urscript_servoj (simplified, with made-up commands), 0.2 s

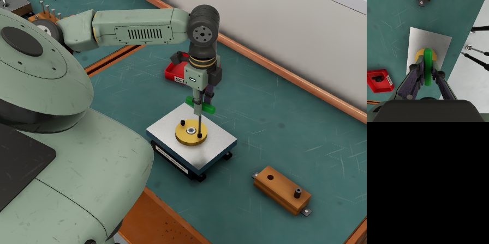R joints -59 117 67 117 55 96 -153, 586 -60 200, -1 0 -100, -100 4 1, 14. Torso joints 575. Base. Camera -151 -450 1006, 60 36 -72, 51 -86 -1
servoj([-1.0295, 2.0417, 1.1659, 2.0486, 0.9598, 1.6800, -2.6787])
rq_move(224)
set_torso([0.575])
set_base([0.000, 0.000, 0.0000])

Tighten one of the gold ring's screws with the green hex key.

servoj([-1.0472, 2.0578, 1.1773, 2.0576, 0.9520, 1.6479, -2.7682])
rq_move(255)
